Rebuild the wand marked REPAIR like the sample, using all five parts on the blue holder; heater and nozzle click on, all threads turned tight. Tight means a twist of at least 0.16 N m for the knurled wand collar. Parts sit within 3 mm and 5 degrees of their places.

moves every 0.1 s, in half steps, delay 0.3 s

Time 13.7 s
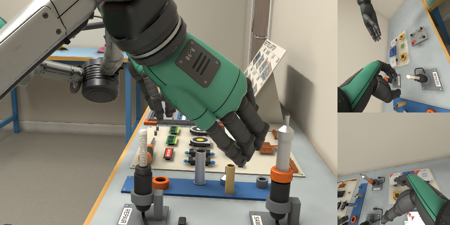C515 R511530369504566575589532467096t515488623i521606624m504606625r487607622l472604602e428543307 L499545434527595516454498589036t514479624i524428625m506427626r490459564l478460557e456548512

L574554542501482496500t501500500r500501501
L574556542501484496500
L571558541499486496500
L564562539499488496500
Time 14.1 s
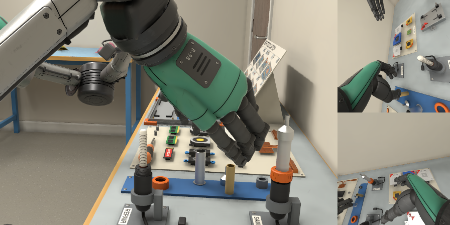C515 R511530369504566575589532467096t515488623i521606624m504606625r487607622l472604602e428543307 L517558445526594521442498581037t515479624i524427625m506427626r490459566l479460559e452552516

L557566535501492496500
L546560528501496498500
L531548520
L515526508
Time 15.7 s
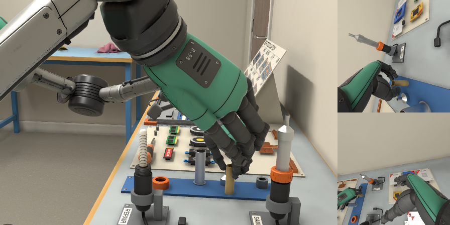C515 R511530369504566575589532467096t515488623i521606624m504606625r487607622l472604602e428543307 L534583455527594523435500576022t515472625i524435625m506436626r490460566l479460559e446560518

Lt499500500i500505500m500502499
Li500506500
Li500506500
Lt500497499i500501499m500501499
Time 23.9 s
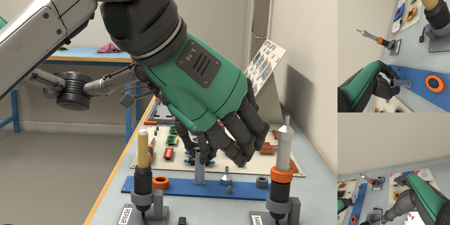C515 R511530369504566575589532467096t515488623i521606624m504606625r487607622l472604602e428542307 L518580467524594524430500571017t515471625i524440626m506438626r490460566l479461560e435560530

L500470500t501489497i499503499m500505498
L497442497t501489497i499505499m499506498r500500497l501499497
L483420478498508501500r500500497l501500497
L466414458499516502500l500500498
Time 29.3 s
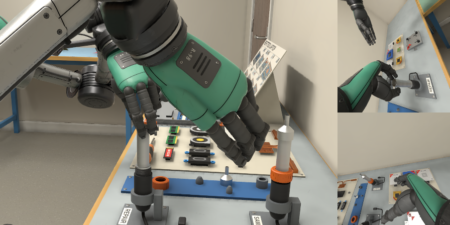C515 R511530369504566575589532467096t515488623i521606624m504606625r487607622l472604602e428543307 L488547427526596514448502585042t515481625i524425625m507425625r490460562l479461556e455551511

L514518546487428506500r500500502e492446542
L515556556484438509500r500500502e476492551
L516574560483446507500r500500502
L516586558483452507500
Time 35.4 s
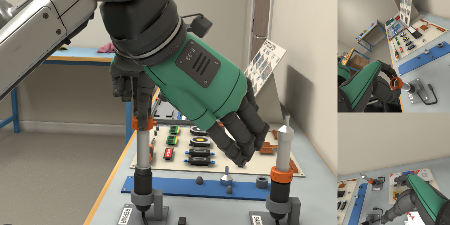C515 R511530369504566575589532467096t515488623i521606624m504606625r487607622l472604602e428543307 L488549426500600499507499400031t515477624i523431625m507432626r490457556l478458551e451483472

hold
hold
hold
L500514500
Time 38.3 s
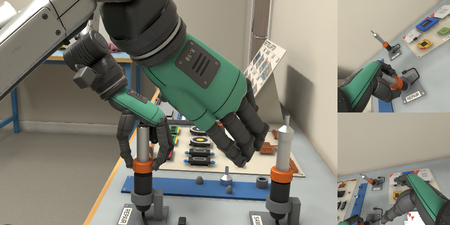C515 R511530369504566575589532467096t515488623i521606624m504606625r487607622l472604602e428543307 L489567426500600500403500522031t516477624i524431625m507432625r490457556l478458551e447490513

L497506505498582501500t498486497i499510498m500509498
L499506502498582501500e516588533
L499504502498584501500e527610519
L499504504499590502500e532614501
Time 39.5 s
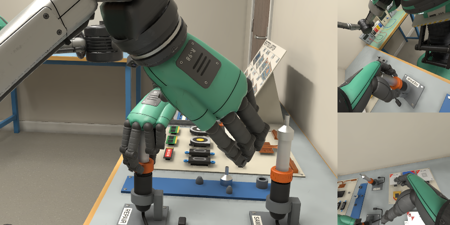C515 R511530369504566575589532467096t515488623i521606624m504606625r487607622l472604602e428543307 L489568427500600500569500573030t514477624i524431625m506432625r490457556l478458551e461525506

L498500499500616500500e509458407
L498500501502604499500t501483496i499507498m501507498e501448427
L498500501502562499500e497462457
hold
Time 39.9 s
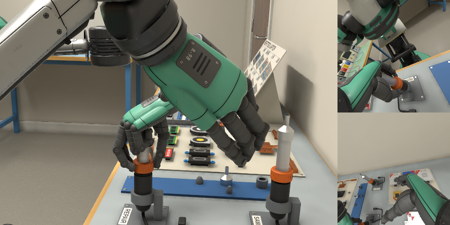C515 R511530370504566575589532467096t515488623i521606624m504606625r487607622l472604602e428542307 L489568426500600498599500488030t515478625i524432625m506433625r490457556l478458551e465520486

hold
hold
L498500501501496502500t500489498i499505499m500505499
L500500500500490500500t500497500i500501500m500501500
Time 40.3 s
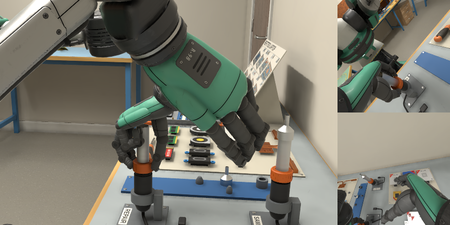C515 R511530369504566575589532467096t515488623i521606624m504606625r487607622l472604602e428542307 L488568426500600499593499462031t515478625i524432625m507433625r490457556l478458551e465515481

L500500500500478500500t500501500i500499500m500499500
L498500501500460500500i500498500m500499500
L501502502500430500500t501502500i500498500m500498500e498500547
L501502504502402499500t501502500i500497500m500497500
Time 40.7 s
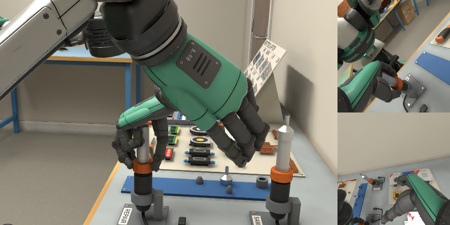C515 R511530369504566575589532467096t515488623i521606624m504606625r487607622l472604602e428542307 L488568426500600499594500467032t515479625i524431625m507432626r490457556l478458551e465516482

L501500504500388500500t501504500i500495500m500493500r500501502l500501501e486498592
L501498504500384500500t500502499r501503503l501503503
L501498504500384500500r500501505l500501504e466486602
L501498504500384500500m499499499r500501504l501501503
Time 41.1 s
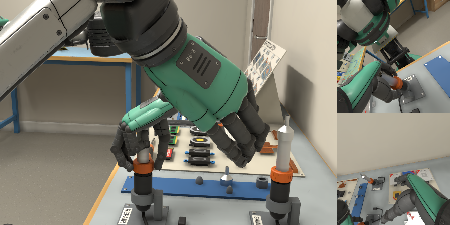C515 R511530369504566575589532467096t515488623i521606624m504606625r487607622l472604602e428543307 L489568426500600500598500522038t515481625i524428625m507429626r490457556l478458551e464516496

L499498504500384500500r500499505l501501506e450468590
L499500502499386498500r500501505
Re500502500 L501500502499392498500r500501504e447442554
L501500502498400499500r500500502
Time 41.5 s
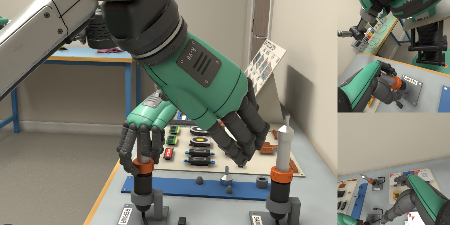C515 R511530369504566575589532467096t515488623i521606624m504606625r487607622l472604602e428543307 L489568427500600501540499592043t515483624i524425625m506424625r490459562l478461556e456512515

L501500502499412498500r500500501e458412500
L499500502500424500500
L499500502500430500500
L499500502500432500500i499500500e468412445
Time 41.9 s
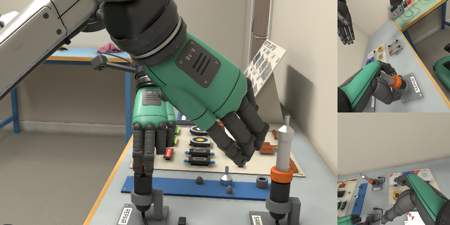C515 R511530369504566575589532467096t515488623i521606624m504606625r487607622l472604602e428543307 L489568427500600500469500595043t515483624i524425625m506424625r490459566l479461559e446497522

L499500502500434500500e482442453
L500502500500432500500e503482474
L502502499500432500500e519510486
L502502499500418500500e529516472
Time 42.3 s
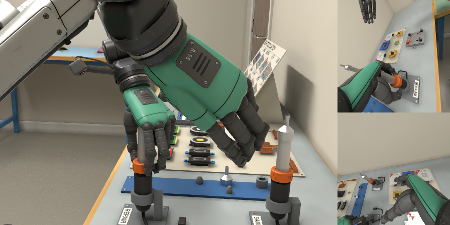C515 R511530369504566575589532467096t515488623i521606624m504606625r487607622l472604602e428543307 L489568427500600500428500570044t515483624i524424625m506424625r490460566l479461559e440481512

L502498499502400499500
L499496498501388498500
L499496496501386498500
L498498494501386498500e542524412
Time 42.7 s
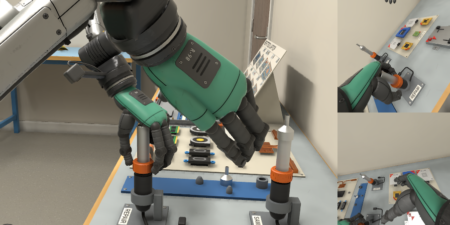C515 R511530370504566575589532467096t515488623i521606624m504606625r487607622l472604602e428543307 L489568428499600500404499527044t515483624i523424625m506424625r490460566l479461559e445481505

L498498494500386500500e547544421
L497500497501384502500
L497498497501386502500
L494498495501386502500t500499500e517530432
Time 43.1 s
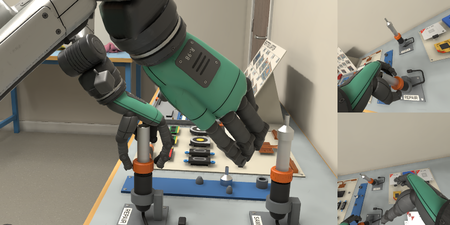C515 R511530369504566575589532467096t515488623i521606624m504606625r487607622l472604602e428543307 L489568427501600499414500449043t515483624i523424625m506424625r490460566l479461559e452484487

L496498495500388500500
L497498497500420500500e516534470
L498500501501464502500
hold
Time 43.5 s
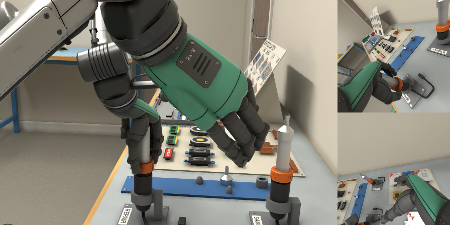C515 R511530369504566575589532467096t515488623i521606624m504606625r487607622l472604602e428543307 L489568426500600499480499402043t515483624i523424625m506424625r490460566l479461559e456491474

hold
hold
hold
L500500500500502500500t500497500i500504500m500503500
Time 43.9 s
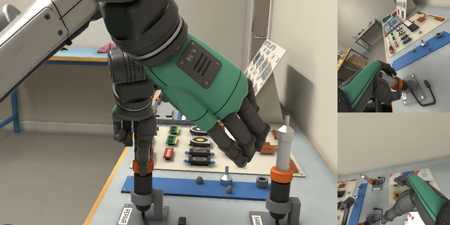C515 R511530369504566575589532467096t515488623i521606624m504606625r487607622l472604602e428543307 L488568426500600499506499400043t515482624i523424625m506424625r490460566l479461559e458494473

L500500500500506500500t500496500i500505500m500504500
L500498500500510500500m500504500
L500498500500516500500t500497500i500505500m500504500
L501500502499532498500t499502500i500505500m500504500
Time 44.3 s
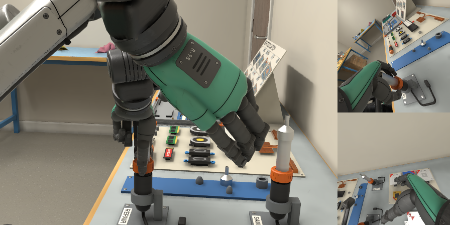C515 R511530369504566575589532467096t515488623i521606624m504606625r487607622l472604602e428543307 L488568426500600499505499400040t515481624i523426625m506426625r490460566l479461559e458494473

L501500502500552500500i500502500m500504500
L501500502498578501500i500499500m500504500
L501500502498598501500t500499500i500501500m500499500e487474552
L501502502500608500500t501492499i500505499m500502499r500500499
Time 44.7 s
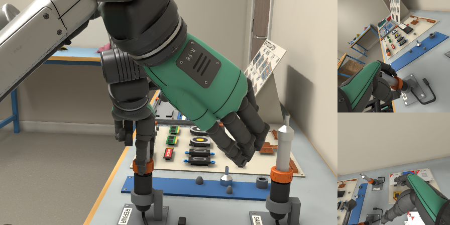C515 R511530369504566575589532467096t515488623i521606624m504606625r487607622l472604602e428543307 L489568426500600499487499401035t516480624i523431626m506431625r490460566l479461559e457492475

L501502502500610500500t501486498i500508498m500504498r500500497l500500498e482480577
L501502502500610500500t501484497i499509498m500506498l501500497
L499502502500610500500t500485497r500500497e478502599
L499502502498612501500t499485497i499509498m500506498r500500497l501499497
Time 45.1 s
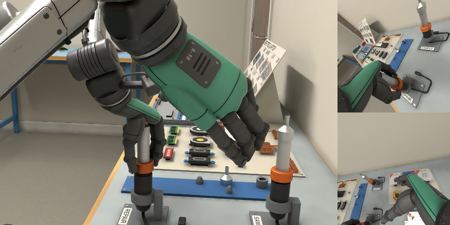C515 R511530369504566575589532467096t515488623i521606624m504606625r487607622l472604602e428543307 L489568426500600499425500433033t516479624i524432625m506432625r490460565l479461559e454487489

L499502502499610502500e472526607
L497502505499606502500r500500497l500500498
L497502505498600501500r500500497l500500498e475536577
L497502505498590501500
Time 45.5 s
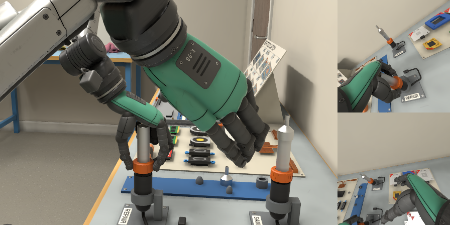C515 R511530369504566575589532467096t515488623i521606624m504606625r487607622l472604602e428543307 L489568426500600500400500508031t516477624i524431626m506432624r490460561l479461555e449490510

L499502504499582502500
L499502502499578502500t499488497i498512497m500509497r500499498l500499498
L499502502499580502500e517586528
L499502502499582502500e526608517
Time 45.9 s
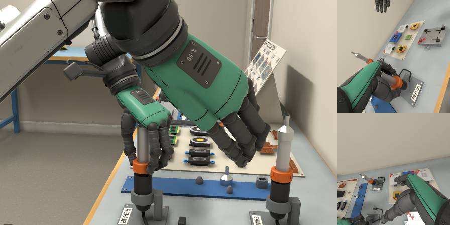C515 R511530369504566575589532467096t515488623i521606624m504606625r487607622l472604602e428543307 L489568427501600500429500570031t516476624i524430626m506431625r490460559l479461553e445497522

L499500502499588502500r499499499l500499499e533618498
L499500502499598502500
L499500502499608504500
L499498502501614504500m500509498r500498499l500499500
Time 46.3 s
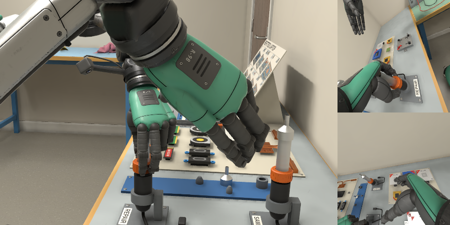C515 R511530369504566575589532467096t515488623i521606624m504606625r487607622l472604602e428543307 L490568427501600500480500598031t515477624i524431626m506431625r490459557l479460551e450516525

L499498502501614504500e546518411
L499498502501614502500
L498498501501612502500e534490398
L498498501501612502500t502487497
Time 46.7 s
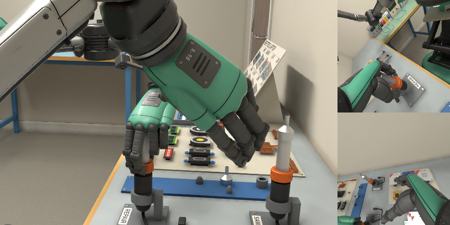C515 R511530369504566575589532467096t515488623i521606624m504606625r487607622l472604602e429543307 L489568427501600500555499584031t514477624i524431626m506431625r490457556l478458551e460525511

L500496500502614501500t502490498i499509498m500507498e516476401
L500498500502614501500t502491499i499508498m500506498e506452410
L500496500502598499500e499442429
L501496502500558500500t501489498i499509498
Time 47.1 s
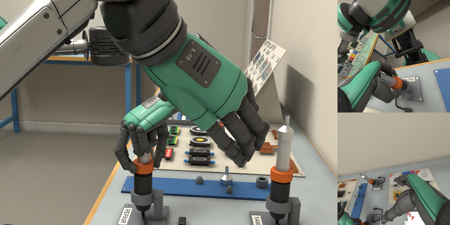C515 R511530369504566575589532467096t515488623i521606624m504606625r487607622l472604602e428543307 L489568426501600499600500507031t515478624i524432625m506432625r490457556l478458551e465523490

Lt501487497m500507497
Lt501486497i498510498m500508497
hold
Lt501491498i499507498m500505498
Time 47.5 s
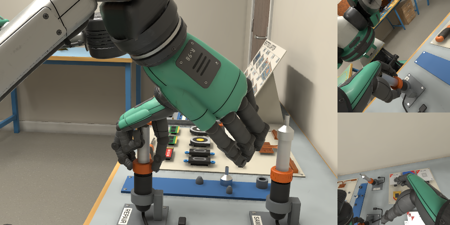C515 R511530369504566575589532467096t515488623i521606624m504606625r487607622l472604602e428543307 L489568426500600499592499461031t515478624i524432626m506432625r490457556l478458551e465516481

L500498500500494500500t500498500i500502500m500501500
L500498500500486500500t500501500i501499500m500499500
L501498502500472500500t500501500i500499500m500499500e500494513
L501498502500452500500t501502500i500498500m500498500
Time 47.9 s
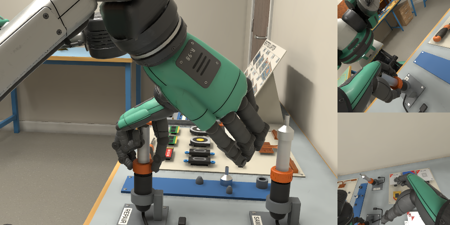C515 R511530369504566575589532467096t515488623i521606624m504606625r487607622l472604602e428543307 L489568426500600499593500462032t515478624i524431626m506432625r490457556l478458551e465516481

L500500500500422500500t501503500i500497500m500498500
L500502500500398500500t500505500i500493499m500495499r500501502l500501501e490502578
L501500502500386500500t500502500i500495500r500504504l501503503
L499498502500384500500i500497500r500501505l500501504e473492604
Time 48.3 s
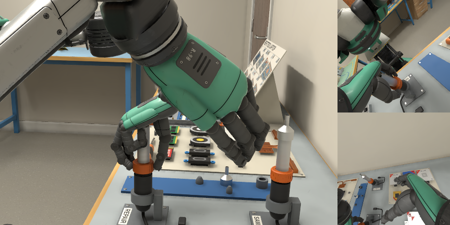C515 R511530369504566575589532467096t515488623i521606624m504606625r487607622l472604602e428543307 L489568426501600500600499496037t515480624i524429626m506429626r490457556l478458551e465516487

L499500502498384501500t500499500m500499500r500501503l501501503
L499500502498384499500r500499505l501501505e456480601
L499500502499384498500
L499500502500386500500l500500504e448454570
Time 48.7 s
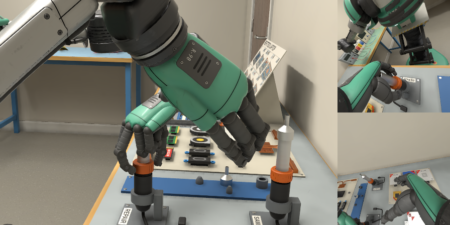C515 R511530369504566575589532467096t515488623i521606624m504606625r487607622l472604602e428543307 L489568427500600501571499571044t515483624i524424626m507424625r490459560l478460555e460515507

L500500500498396501500r500500502l500500502
L498500501498404499500e455428524
L498502501498416499500r500501501
L499500502499426498500r500501501e464406478
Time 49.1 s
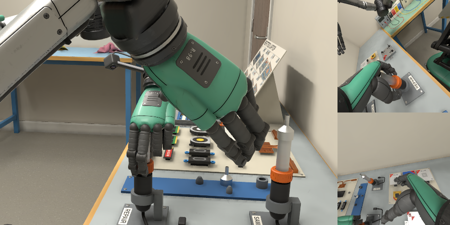C515 R511530369504566575589532467096t515488623i521606624m504606625r487607622l472604602e428543307 L490568427500600501490499599043t515482624i524424626m507424625r490459565l478461559e450506521

L499500502500432500500
L499500502500434500500e473420452
L499502502501432502500e489458464
L500502500500430500500e507492481
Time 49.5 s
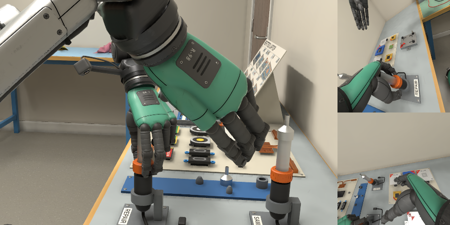C515 R511530369504566575589532467096t515488623i521606624m504606625r487607622l472604602e428543307 L489568427501600500445500584043t515482624i524424626m507424625r490460566l479461560e443488518

L502500499499428498500e524518489
L500500500499414498500e532516467
L500498500500396500500
L499498496500388500500e526480402
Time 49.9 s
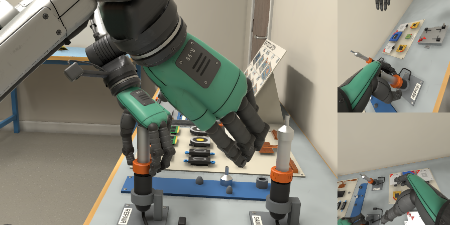C515 R511530369504566575589532467096t515488623i521606624m504606625r487607622l472604602e428543307 L489568427500600500412500548043t515482624i524424626m507424625r490460566l479461560e443484512

L498496494501386498500
L498496494501384498500e535514402
L499498496500384500500
L497500497501386502500
